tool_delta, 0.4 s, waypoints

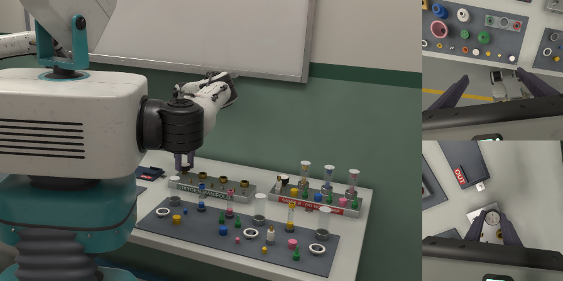R -74 618 1452, 0 100 0, 80 0 60, 38. L -405 427 1228, 0 100 0, 100 0 -9, 128. Base. Camera 1435, 1 34 94, 100 -3 0

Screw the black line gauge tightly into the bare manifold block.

R499500501500500500510 L500500500 B500500500
